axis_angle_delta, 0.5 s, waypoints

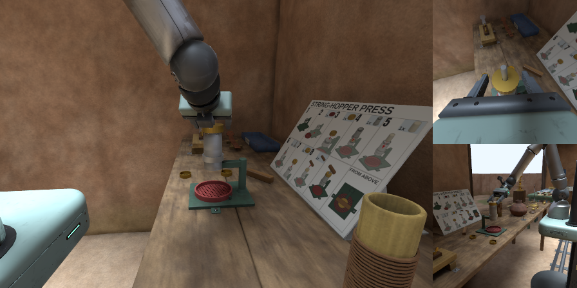R 418 295 973, 18 82 -54, 98 -22 -1, 74. Base. Camera 382 -229 1052, 9 96 -25, 100 -9 -1

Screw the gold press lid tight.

position: -0.1 -0.9 6.4; rotation: -0.57 -0.03 0.82 33.5
